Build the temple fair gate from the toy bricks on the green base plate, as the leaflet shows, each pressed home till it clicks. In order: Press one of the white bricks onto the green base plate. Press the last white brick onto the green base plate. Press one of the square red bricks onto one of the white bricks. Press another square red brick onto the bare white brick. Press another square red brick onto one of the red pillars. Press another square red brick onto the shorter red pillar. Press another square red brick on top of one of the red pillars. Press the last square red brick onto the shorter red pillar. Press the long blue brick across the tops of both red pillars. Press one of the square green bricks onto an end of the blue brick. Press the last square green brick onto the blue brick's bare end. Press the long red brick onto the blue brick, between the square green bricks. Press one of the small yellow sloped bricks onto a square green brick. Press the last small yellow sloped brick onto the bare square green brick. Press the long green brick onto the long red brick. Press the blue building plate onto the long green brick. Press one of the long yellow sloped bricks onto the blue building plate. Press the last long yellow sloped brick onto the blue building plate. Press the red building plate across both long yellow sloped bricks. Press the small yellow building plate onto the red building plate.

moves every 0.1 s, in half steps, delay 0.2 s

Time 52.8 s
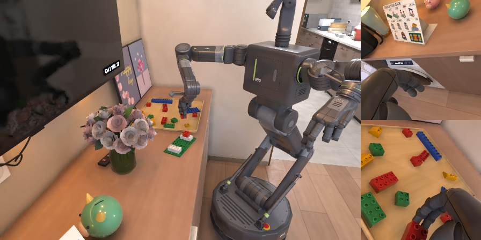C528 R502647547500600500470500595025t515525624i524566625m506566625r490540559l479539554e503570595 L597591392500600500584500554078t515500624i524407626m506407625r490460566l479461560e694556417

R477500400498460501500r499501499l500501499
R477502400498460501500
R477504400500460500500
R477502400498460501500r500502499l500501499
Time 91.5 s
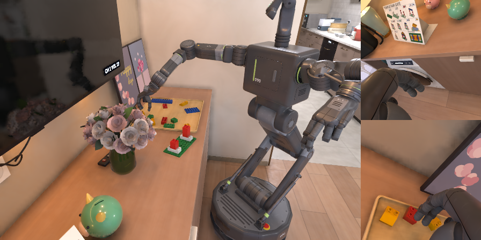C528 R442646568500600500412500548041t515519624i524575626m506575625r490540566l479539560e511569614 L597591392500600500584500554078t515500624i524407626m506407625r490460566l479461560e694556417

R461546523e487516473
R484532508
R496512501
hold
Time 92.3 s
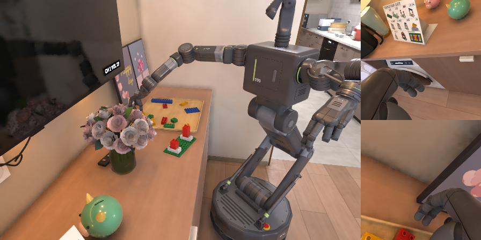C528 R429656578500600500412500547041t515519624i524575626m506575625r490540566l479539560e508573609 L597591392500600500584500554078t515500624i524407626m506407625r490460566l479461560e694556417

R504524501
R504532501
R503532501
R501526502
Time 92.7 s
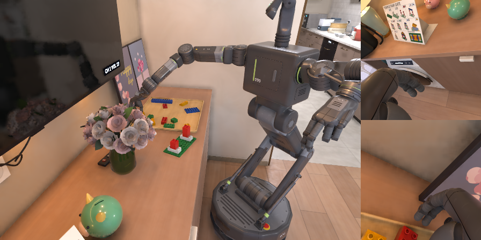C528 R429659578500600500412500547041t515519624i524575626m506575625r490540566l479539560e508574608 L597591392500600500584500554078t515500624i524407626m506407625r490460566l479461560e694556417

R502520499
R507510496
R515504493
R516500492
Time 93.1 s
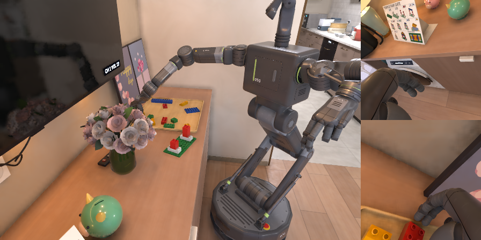C528 R430664578500600500412500547041t515519624i524575626m506575625r490540566l479539560e508576606 L596591392500600500584500554078t515500624i524407626m506407625r490460566l479461560e694556417

R516498490
R511502494
R506506498t500503500i500496500m500497500
R502508499t500505500i500494500m500495500
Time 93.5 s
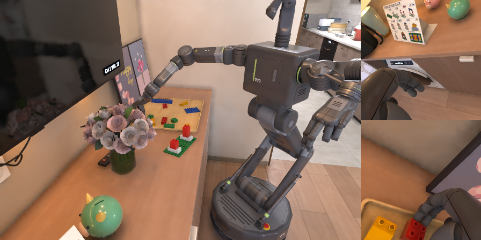C528 R433664576500600500412500547041t515519624i524575626m506575625r490540566l479539560e508576607 L597591392500600500584500554078t515500624i524407626m506407625r490460566l479461560e694556417

R500504500t500505500i500494500m500495500
Rt500505500i500494500m500495500
R500500500t500504500i500494500m500495500
Rt500499500i500498500m500498500
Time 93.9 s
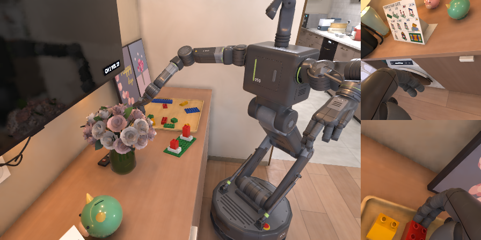C528 R433666576500600500412500547031t515523625i524569626m506570625r490540566l479539560e508576607 L597591392500600500584500554078t515500624i524407626m506407625r490460566l479461560e694556417

R500496500t501513497i499493498m500495498r500500499l500500499
R501472497t502527491i498487495m499489495r500500497l500500497
R504444492t504537485i498483493m499485493l501500497
R517422475t504535486i498483494r500500497
R532418456500502500500i498481494m499484494r500500497l501501497
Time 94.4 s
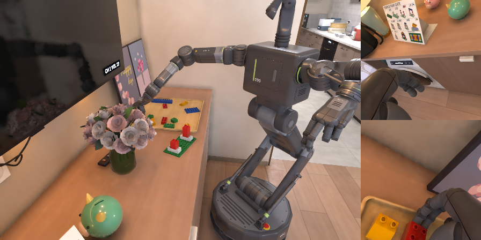C528 R433664576500600500412500547027t515525624i524566626m506567625r490540565l479539558e508576608 L596591392500600500584500554078t515500624i524407626m506407625r490460566l479461560e694556417

R545434434
R557454418r500500497l500500498e493474485
R562470408r500500497l500500498
R563476405
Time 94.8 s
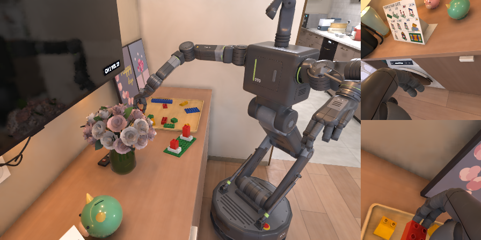C528 R439649568499600500412499548025t515526624i525566626m506567625r490540561l479540555e509570611 L597591392500600500584500554078t515500624i524407626m506407625r490460566l479461560e694556417

R564482407
R564482407r500501498l500501499
R564480407
R566480406
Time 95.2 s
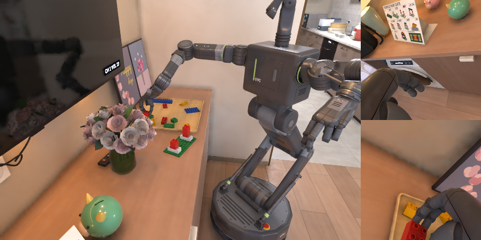C528 R451644550499600500412499548025t515526624i525566626m506567625r490540558l479540553e506567604 L597591392500600500584500554078t515500624i524407626m506407625r490460566l479461560e694556417

R564482407r499501499l500501499
R566484406e483490423
R564486407
R564488407r500502499
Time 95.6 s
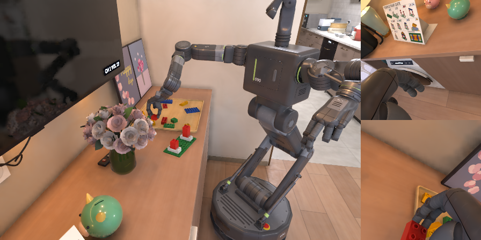C528 R465640530499600500412499548025t515526624i525566626m506567625r490541557l478541552e502567591 L597591392500600500584500554078t515500624i524407626m506407625r490460566l479461560e694556417

R564494407
R564504409
R563516411
R557530418
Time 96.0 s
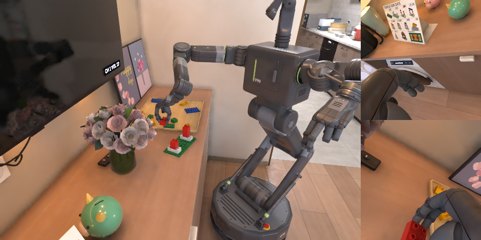C528 R478638511499600500412499548025t515526624i525566626m506567625r490543556l478542551e500566574 L597591392500600500584500554078t515500624i524407626m506407625r490460566l479461560e694556417

R539544445
R521550470
R508534491
hold
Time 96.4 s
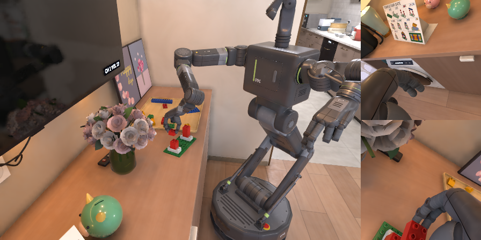C528 R489644495500600500412500548025t515526624i525566626m506567625r490543556l478542551e502571556 L597591392500600500584500554078t515500624i524407626m506407625r490460566l479461560e694556417

hold
hold
R499498503500502500500
hold
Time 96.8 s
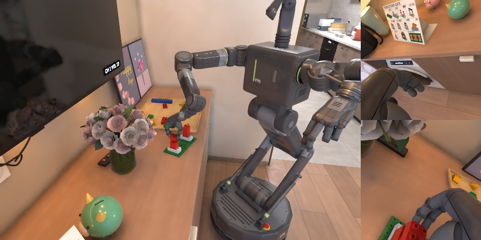C528 R490648493500600500412500548025t515526624i525566626m506567625r490543556l478542551e503573554 L597591392500600500584500554078t515500624i524407626m506407625r490460566l479461560e694556416

hold
R501504502499506503500
R503510501499512503500
R503512501501510502500i496480493m500484493
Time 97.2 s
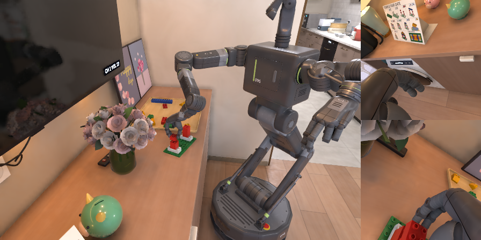C528 R490648493500600500413500549025t515526624i525566626m506567625r490543556l478542551e503574554 L597591392500600500584500554078t515500624i524407626m506407625r490460566l479461560e694556417

R500508500500506500500
R499504504
hold
hold
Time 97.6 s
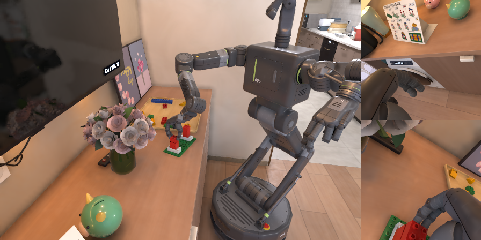C528 R490650493499600500416499555025t515526624i523566626m506567625r490543556l478542551e503575552 L597591392500600500584500554078t515500624i524407626m506407625r490460566l479461560e694556417

R496500501
R496500499
R499500496
R503500497
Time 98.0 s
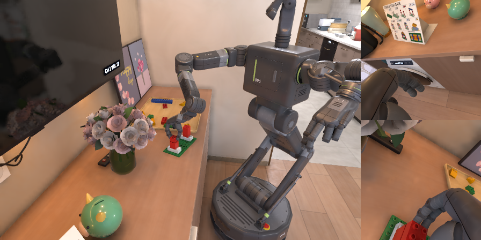C528 R490650493499600500416499555025t515526624i523566626m506567625r490543556l478542551e503575553 L597591392500600500584500554078t515500624i524407626m506407625r490460566l479461560e694556417

R504500501
R504502505
R500504506
R499514504
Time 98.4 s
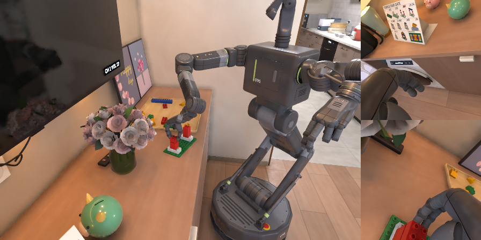C528 R490651493499600500416499554025t515526624i523566626m506567625r490543556l478542551e503576552 L597591392500600500584500554078t515500624i524407626m506407625r490460566l479461560e694556417

R499520503
R499520504
hold
hold
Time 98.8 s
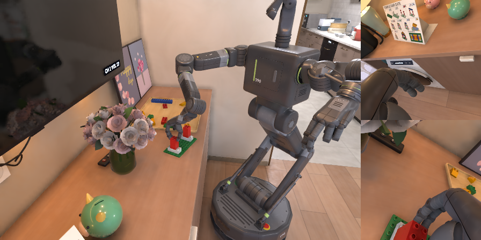C528 R490652493498600500416499555025t515526624i523566625m506567625r490543556l478542551e503576552 L597591392500600500584500554078t515500624i524407626m506407625r490460566l479461560e694556417

R499508503t502526492i499485496m500488496
R500502500t501509498i500495499m500496499
R500500500t500499500i500501500m500501500
Rt500499500i499501500
R500500500t500499500i499502500m500501500
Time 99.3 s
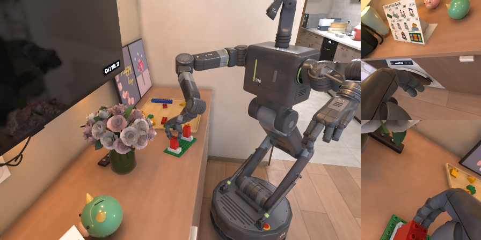C528 R490651493499600500416499555026t515525624i523566626m507567625r490543556l478542551e503576552 L597591392500600500584500554078t515500624i524407626m506407625r490460566l479461560e694556416

R499492503t500498500i500502500m500502500
R499472509t500495500i500506500m500506500r500499501l500499501
R495450523500504500500t500492500i500508500m500510500r500499502
R489446554500512500500t500494500i501506499m500506500r500498506l501498505
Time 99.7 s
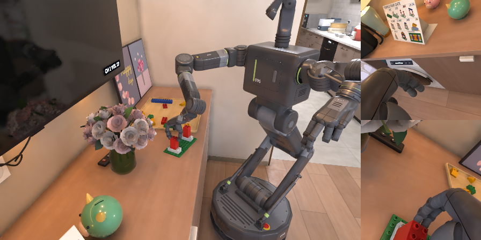C528 R490651493499600500416499555031t515523624i523569626m506570625r490543556l478542551e503576552 L597591392500600500584500554078t515500624i524407626m506407625r490460566l479461560e694556417

R484452585500520500500t500497500m500502500r500499504l501499504
R481470608500524500500i501501500r500497504l501498504
R479484613500524500500r500498503l501499503
R479494614500524500500t500501500r500499503
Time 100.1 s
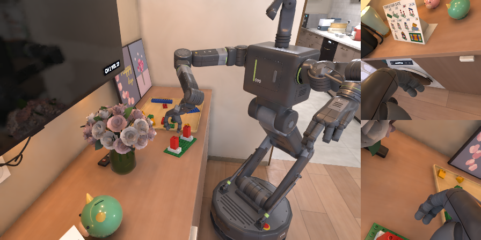C528 R489642502498600500420499561046t515516624i524576625m506577625r490541561l479540555e501570561 L597591392500600500584500554078t515500624i524407626m506407625r490460566l479461560e694556417

R479496614499524498500l500500502
R480498616501524497500r500500502
R478500617502524499500r500500502
R478504617502526499500r500501501l500501501
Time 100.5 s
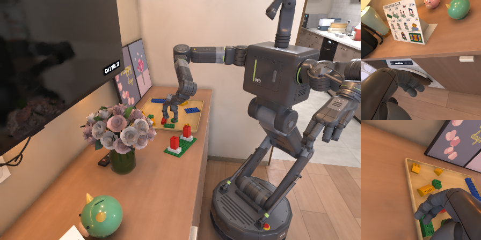C528 R485640525499600499432499573045t515517624i524577626m506577625r490539564l479538558e501569581 L597591392500600500584500554078t515500624i524407626m506407625r490460566l479461560e694556417

R478506617500526500500r500501501
R480508616500524500500e533498586
R479508614500524500500e536496583
R479508614500524500500e541498577 Le501492502
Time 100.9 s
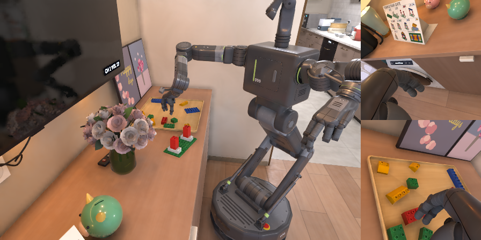C528 R480640549499600500446500584045t515517624i524577626m506577625r490540566l479539559e505569601 L597591392500600500584500554078t515500624i524407626m506407625r490460566l479461560e694556417

R479508613502524499500
R479506613500524500500
R479512614500524500500
R479510614500524500500
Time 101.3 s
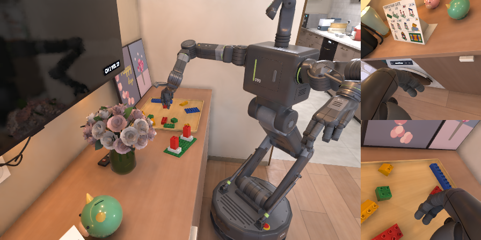C528 R476642572499600500461500592045t515517624i524577626m506577625r490540566l479539560e513568617 L597590392500600500584500554078t515500624i524407626m506407625r490460566l479461560e694555417

R479508613502526499500
R479508613502526499500
R479508613500524500500
R477508615500524500500
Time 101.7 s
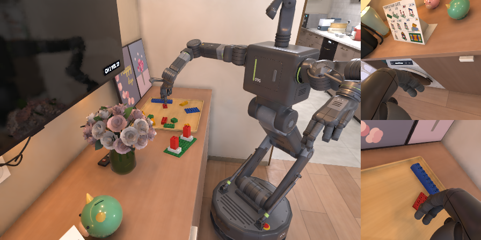C528 R472644596500600500477500597045t515517624i524577626m506577625r490540566l479539560e522570629 L597591392500600500584500554078t515500624i524407626m506407625r490460566l479461560e694555417

R477508615500524500500
R479508613500524500500
R479510613501524502500
R479516608501524502500
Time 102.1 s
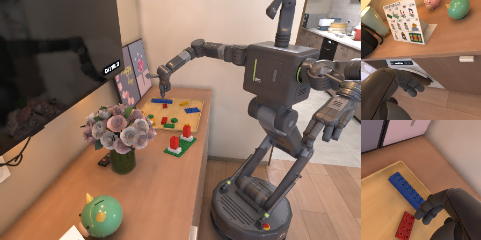C528 R468646619500600500494500600045t515517624i524577626m506577625r490540566l479539560e529570636 L597591392500600500584500554078t515500624i524407626m506407625r490460566l479461560e694555417

R481526601502524499500
R485536575502518499500
R489544544503512501500
R495530516
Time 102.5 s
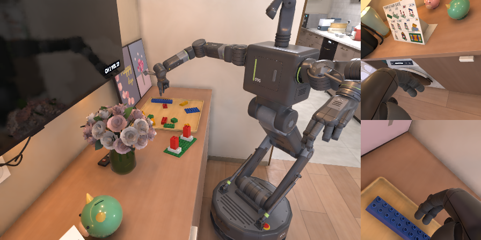C528 R464650642500600499511501599045t515517624i524577626m506577625r490540566l479539560e530571637 L597590393500600500584500554078t515500624i524407626m506407625r490460566l479461560e694555417

hold
R499498498500500500500
hold
hold
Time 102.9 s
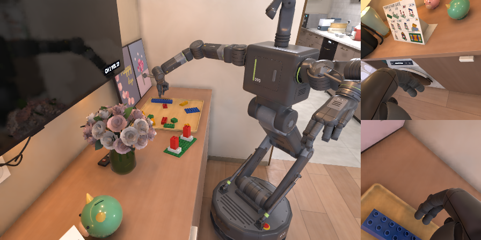C528 R463656648500600500517500599045t515517624i524577626m506577625r490540566l479539560e528572634 L597591393500600500584500554078t515500624i524407626m506407625r490460566l479461560e694555417

R501512497
R506528498e489500493
R506538500
R501536497t500503500i500497500m500498500
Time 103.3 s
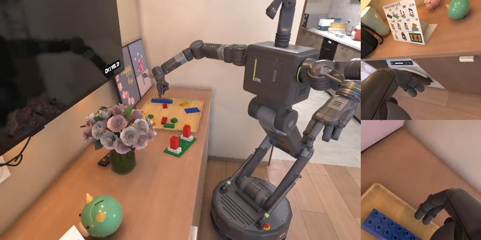C528 R463657648500600500517500599045t515517624i524577626m506577625r490540566l479539560e527572634 L597591393500600500584500554078t515500624i524407626m506407625r490460566l479461560e694555417

R501530497t500505500i500495500m500495500
R501522497i500494500
R499512498t500504500i500494500m500495500
Rt500504500i500494500m500495500
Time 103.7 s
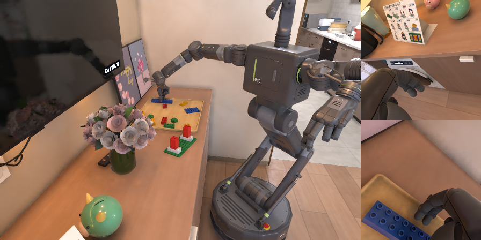C528 R464664648500600500517500599040t515519624i524574626m506575625r490540566l479539560e525573631 L597591393500600500584500554078t515500624i524407626m506407625r490460566l479461560e694555417

Ri500494500m500495500
R500492500t500504500i500494500m500495500
R501468496t500499500i500499499m500495500
R503442489t500502500i499497499m500499500
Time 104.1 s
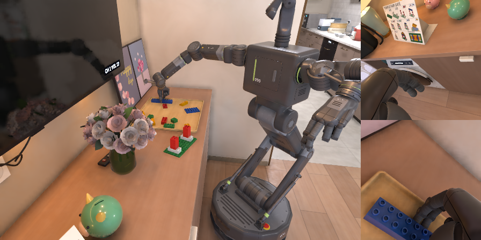C528 R464666648500600500517500599030t515523624i524568626m506568625r490540566l479539560e524574631 L597591392500600500584500554078t515500624i524407626m506407625r490460566l479461560e694555417

R508422468500490500500t501516497i499492498m500495498r500500499l500500499
R514418442500478500500t503530491i498486496m499490495r500500497l500500497
R521436413500472500500t504537486i497482494m499485493l501500497
R524460395500472500500t504535486r500500497
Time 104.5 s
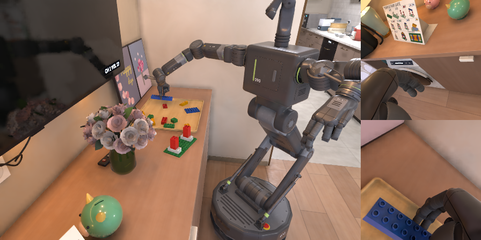C528 R464656645500600500515500599028t515523625i524565625m507566625r490540566l479539559e529571635 L597591393500600500584500554078t515500624i524407626m506407625r490460566l479461560e694555417

R526476384500472500500t504535486i497480493m499484493r500500497l501501498
R526482384500472500500l500500498
R526484384499472498500r500500497l500500498
R528484383499472498500r500500497l500500498
